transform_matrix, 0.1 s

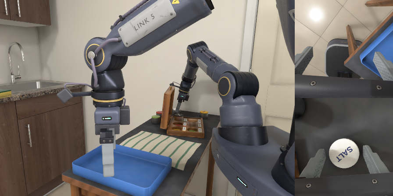R 116 -801 43, 26 -9 -96, -33 -94 0, 68. L 510 64 182, 0 0 -100, 0 -100 0, 110. Base. Camera 481 501 411, -12 -97 -21, -99 12 1
right matrix: 0.908 -0.330 0.258 0.116 -0.318 -0.944 -0.090 -0.801 0.274 0.000 -0.962 0.043; gripper: 0.068
left matrix: 1.000 0.000 -0.002 0.510 0.000 -1.000 0.001 0.064 -0.002 -0.001 -1.000 0.182; gripper: 0.110
base: 0.000 0.000 0.000

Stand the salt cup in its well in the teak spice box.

right matrix: 0.908 -0.331 0.258 0.117 -0.318 -0.944 -0.092 -0.801 0.274 0.001 -0.962 0.041
left matrix: 1.000 0.000 -0.001 0.510 0.000 -1.000 0.000 0.064 -0.001 0.000 -1.000 0.182
